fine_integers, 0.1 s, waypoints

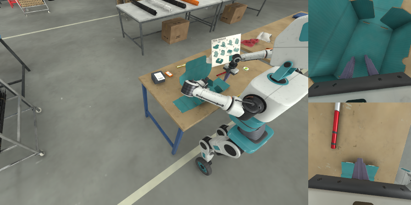R 440 -304 823, 0 -4 -100, -100 3 0, 0. L 450 46 799, 21 -38 -90, -88 -47 0, 38. Base. Camera -32 857 1721, 53 -33 -78, -53 -85 -1
43980,-30353,82332,21707,-22311,442,0,44993,4583,79858,24561,-14706,5576,3791,0,0,0

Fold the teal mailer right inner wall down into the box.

44112,-28645,82646,21997,-22513,-237,5,44898,4605,78284,24664,-14559,5488,3800,2,-5,-2
